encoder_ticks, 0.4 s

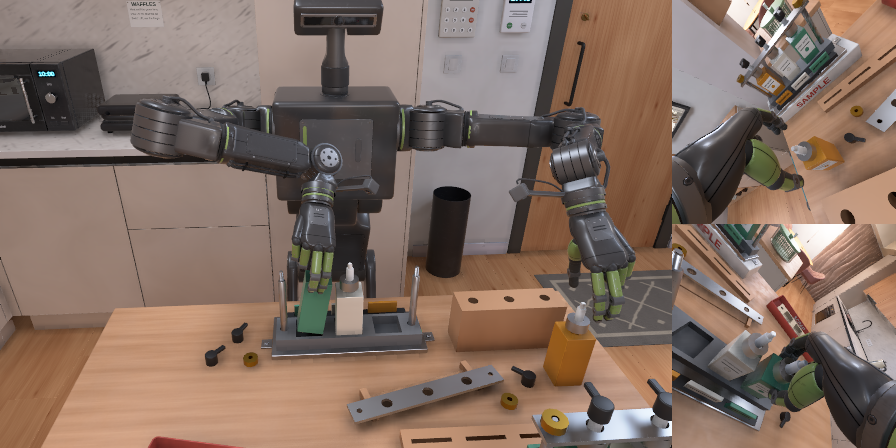R joints 108 20 -106 130 -122 94 -74, 401 -46 143, 12 -18 -98, 99 5 11, 44, tips 15 16 124, 24 75 125, 6 74 125, -10 43 55, -22 41 51. L joints 100 73 -93 104 67 -69 34, 519 406 178, 0 15 -99, -100 -3 -1, 76, tips 15 -1 125, 24 -93 126, 7 -93 126, -10 -40 66, -22 -39 60. Torso joints 466. Base. Camera 1160 -41 664, -88 4 -47, 4 100 0
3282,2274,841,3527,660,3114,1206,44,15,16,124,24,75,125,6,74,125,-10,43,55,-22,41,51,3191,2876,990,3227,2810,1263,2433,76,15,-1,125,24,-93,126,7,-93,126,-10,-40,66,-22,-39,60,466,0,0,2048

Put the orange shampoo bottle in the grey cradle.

3260,2363,856,3501,687,3018,1132,29,17,38,120,23,64,123,6,63,122,-10,42,56,-21,41,51,3190,2875,989,3225,2809,1262,2431,77,15,0,124,24,-93,125,7,-93,126,-10,-40,66,-21,-39,59,466,0,0,2048
